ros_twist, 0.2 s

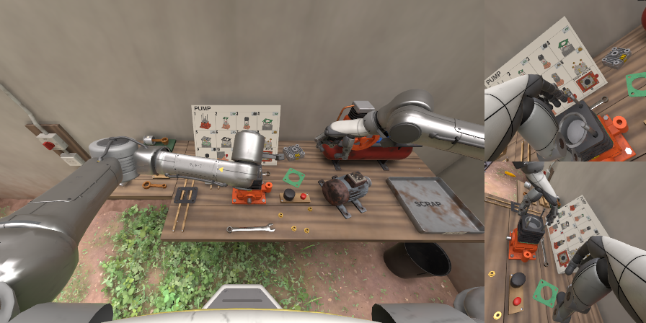R 548 -296 277, 0 0 -100, 61 79 0, 20, tips 16 26 122, 17 75 124, 7 47 80, -11 43 71. L 557 -36 199, -1 -2 -100, -100 -1 1, 89, tips 10 0 133, 25 -105 135, 7 -105 136, -11 -105 131. Base. Head 0 49. Camera 134 -2 712, 66 0 -75, 0 -100 0

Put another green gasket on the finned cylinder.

right_twist: {linear: {x: 0.030, y: 0.019, z: -0.067}, angular: {x: 0.00, y: 0.00, z: 0.00}}
right_gripper: {position: 0.019}
right_thumb: {thumb_x: 0.000, thumb_y: 0.000, thumb_z: 0.000}
right_index: {index_x: 0.000, index_y: 0.000, index_z: 0.000}
right_middle: {middle_x: 0.000, middle_y: 0.000, middle_z: 0.000}
right_ring: {ring_x: 0.000, ring_y: 0.000, ring_z: 0.000}
left_twist: {linear: {x: 0.000, y: 0.040, z: 0.106}, angular: {x: 0.00, y: 0.00, z: -0.22}}
left_gripper: {position: 0.103}
left_thumb: {thumb_x: -0.001, thumb_y: 0.029, thumb_z: 0.001}
left_index: {index_x: 0.000, index_y: -0.014, index_z: 0.000}
left_middle: {middle_x: 0.001, middle_y: -0.015, middle_z: 0.000}
left_ring: {ring_x: 0.000, ring_y: -0.024, ring_z: 0.001}
cmd_vel: {linear: {x: 0.000, y: 0.000}, angular: {z: 0.00}}
head: {pan: 0.00, tilt: 0.00}
